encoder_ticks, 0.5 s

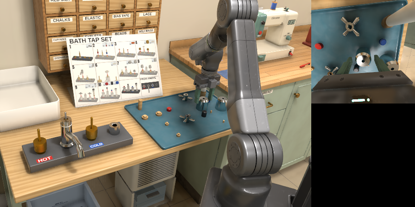R joints 61 49 75 0 56 -20, 273 -525 55, 0 1 -100, -66 -75 -1, 67. Torso joints 426. Camera 158 769 760, 22 -83 -51, -95 -30 9
2746,2609,2903,2052,2682,1816,67,426

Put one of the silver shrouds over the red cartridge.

2745,2618,2908,2049,2666,1820,67,426
